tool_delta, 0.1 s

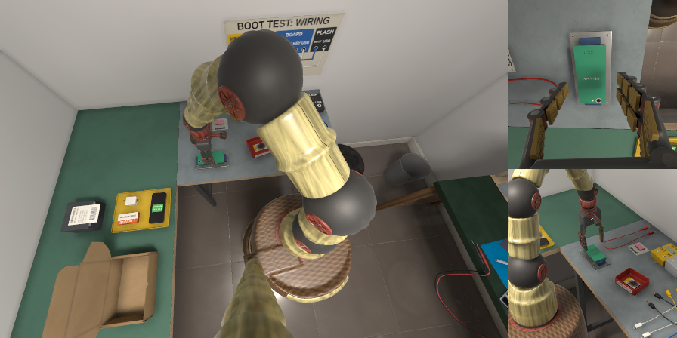R -203 777 401, -7 100 6, 11 7 -99, 78. Camera 878, 0 92 38, 100 0 0

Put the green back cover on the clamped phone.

R511513472513489500540
